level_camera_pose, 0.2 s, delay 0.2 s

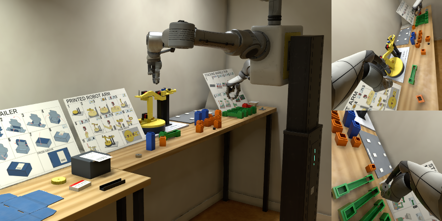R 441 478 2844, 4 97 25, -99 1 11, 11, tips 16 33 134, 16 72 135, 7 49 68, -11 46 60. L -47 282 2169, 0 100 0, 12 0 -99, 20, tips 16 -32 134, 25 -68 135, 7 -69 135, -11 -44 71. Base. Camera 604, 0 20 98, 100 0 0
R610620961504597525401501511011t500500500i500500500m500500500r500500500 L488570792500600500512500401020t500500500i500500500m500500500r500500500 B500500500

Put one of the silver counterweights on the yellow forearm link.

R588612941501597525400501499000t501516495i503483495 Lt500501500r500500499
